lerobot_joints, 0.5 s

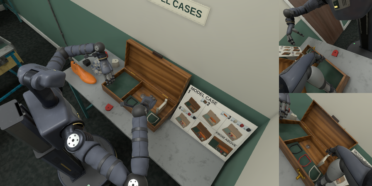R joints 109 74 -95 128 81 -55 29, 480 -221 211, 15 9 -98, 85 49 17, 96, tips 15 -12 123, 21 106 124, 4 106 125, -13 107 122, -28 104 102. L joints 70 55 -57 110 114 -85 -50, 427 173 151, 0 0 -100, 24 97 0, 96, tips 15 11 124, 21 -104 125, 4 -105 125, -12 -105 122, -28 -103 103. Torso joints 606. Base. Camera 114 -636 1122, 36 47 -81, 80 -60 0
{"right_j1.pos": 109.2, "right_j2.pos": 74.4, "right_j3.pos": -94.8, "right_j4.pos": 127.7, "right_j5.pos": 81.2, "right_j6.pos": -55.1, "right_j7.pos": 29.4, "right_grip.pos": 100, "right_thumb_x.pos": 15.0, "right_thumb_y.pos": -12.1, "right_thumb_z.pos": 123.1, "right_index_x.pos": 21.1, "right_index_y.pos": 105.7, "right_index_z.pos": 124.2, "right_middle_x.pos": 4.0, "right_middle_y.pos": 106.4, "right_middle_z.pos": 125.3, "right_ring_x.pos": -12.5, "right_ring_y.pos": 106.7, "right_ring_z.pos": 121.6, "right_little_x.pos": -28.2, "right_little_y.pos": 104.4, "right_little_z.pos": 102.2, "left_j1.pos": 70.3, "left_j2.pos": 55.3, "left_j3.pos": -57.5, "left_j4.pos": 110.0, "left_j5.pos": 113.6, "left_j6.pos": -85.0, "left_j7.pos": -49.6, "left_grip.pos": 100, "left_thumb_x.pos": 15.1, "left_thumb_y.pos": 10.7, "left_thumb_z.pos": 123.5, "left_index_x.pos": 21.1, "left_index_y.pos": -104.0, "left_index_z.pos": 124.8, "left_middle_x.pos": 4.0, "left_middle_y.pos": -104.6, "left_middle_z.pos": 125.3, "left_ring_x.pos": -12.5, "left_ring_y.pos": -105.0, "left_ring_z.pos": 121.6, "left_little_x.pos": -28.1, "left_little_y.pos": -103.0, "left_little_z.pos": 103.0, "t1.pos": 605.9, "forward.pos": 0.0, "left.pos": 0.0, "turn_left.pos": 0.0}

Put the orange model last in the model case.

{"right_j1.pos": 109.2, "right_j2.pos": 74.4, "right_j3.pos": -94.8, "right_j4.pos": 127.7, "right_j5.pos": 81.2, "right_j6.pos": -55.1, "right_j7.pos": 29.4, "right_grip.pos": 100, "right_thumb_x.pos": 14.9, "right_thumb_y.pos": -12.0, "right_thumb_z.pos": 123.1, "right_index_x.pos": 21.1, "right_index_y.pos": 105.6, "right_index_z.pos": 124.2, "right_middle_x.pos": 3.9, "right_middle_y.pos": 106.3, "right_middle_z.pos": 125.3, "right_ring_x.pos": -12.6, "right_ring_y.pos": 106.7, "right_ring_z.pos": 121.6, "right_little_x.pos": -28.2, "right_little_y.pos": 104.3, "right_little_z.pos": 102.2, "left_j1.pos": 66.3, "left_j2.pos": 64.3, "left_j3.pos": -53.7, "left_j4.pos": 105.9, "left_j5.pos": 122.1, "left_j6.pos": -101.7, "left_j7.pos": -77.4, "left_grip.pos": 80, "left_thumb_x.pos": 15.3, "left_thumb_y.pos": -10.1, "left_thumb_z.pos": 125.2, "left_index_x.pos": 21.0, "left_index_y.pos": -90.7, "left_index_z.pos": 125.9, "left_middle_x.pos": 4.1, "left_middle_y.pos": -95.2, "left_middle_z.pos": 125.2, "left_ring_x.pos": -12.5, "left_ring_y.pos": -98.0, "left_ring_z.pos": 121.6, "left_little_x.pos": -28.2, "left_little_y.pos": -98.2, "left_little_z.pos": 105.8, "t1.pos": 605.9, "forward.pos": 0.0, "left.pos": 0.0, "turn_left.pos": 0.0}
